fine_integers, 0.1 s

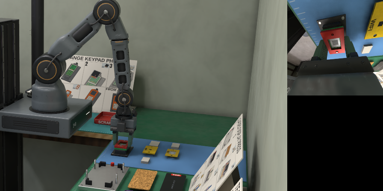R 353 48 42, 0 0 -100, 100 -1 0, 49. Base. Camera 738 -1734 692, -17 96 -24, 98 19 5
35259,4832,4167,22315,22080,32,4887,0,0,0

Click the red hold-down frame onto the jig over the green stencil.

35257,4837,4360,22324,22080,65,3978,1,0,-1
